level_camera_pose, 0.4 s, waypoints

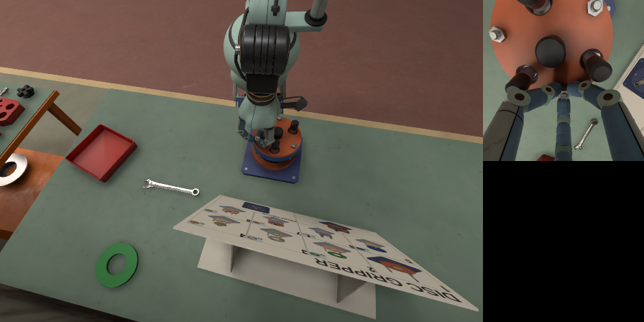R 33 492 337, 0 100 0, -43 0 -90, 10, tips 0 -12 147, 11 7 147, -12 7 147. Base. Camera 614, -2 88 48, 100 2 0
R508623334500600500457500410010t500500500i500500500m500500500 B500500500

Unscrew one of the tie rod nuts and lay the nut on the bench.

R508623334500600500457500410000t500506495i490494494m510494495
